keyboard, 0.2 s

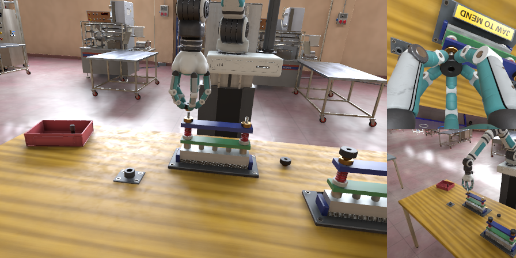R -4 215 751, 0 100 0, 76 0 -65, 27, tips 0 -21 146, 20 -6 146, 12 17 146, -13 18 146, -21 -7 146. Camera 411, 2 37 93, 100 -4 0

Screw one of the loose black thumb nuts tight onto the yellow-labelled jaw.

> f9 x15
